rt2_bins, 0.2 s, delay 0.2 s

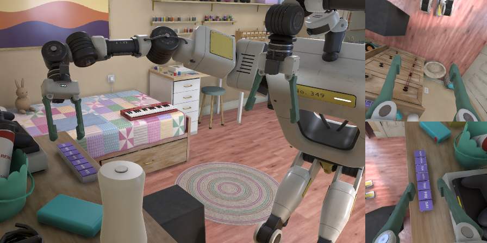R 817 -468 73, 28 59 -75, 96 -22 18, 58. L 431 -50 152, 0 0 -100, 0 100 0, 124. Camera 1250 301 443, -72 -59 -36, -64 76 4

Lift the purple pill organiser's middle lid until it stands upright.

0 128 130 116 130 135 128 136 128 128 128 128 128 128 0
